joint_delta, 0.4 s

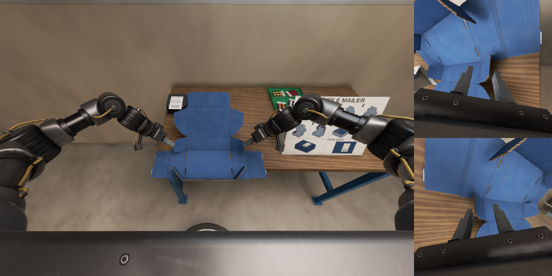R joints 65 44 -79 96 -61 -2 102, 527 -197 112, 8 48 -87, -56 75 36, 40. L joints 60 40 -69 94 -68 -6 101, 529 180 111, 6 -48 -88, 56 74 -37, 40. Torso joints 845. Base. Head 0 54. Camera 125 0 711, 59 0 -81, 0 -100 0

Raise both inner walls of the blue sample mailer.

R262693595671825464566500 L239689622691818475572500 B500500500 E499500
